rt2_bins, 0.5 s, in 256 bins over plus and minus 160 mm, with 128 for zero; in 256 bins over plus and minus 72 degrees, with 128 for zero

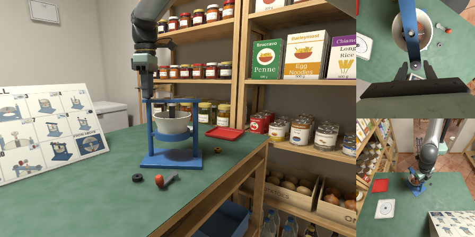R 657 -195 233, 0 0 -100, -54 84 0, 42. Base. Camera 166 212 292, 65 -73 -22, -75 -66 -2

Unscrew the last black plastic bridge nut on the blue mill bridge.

0 128 128 128 128 128 23 158 128 128 128
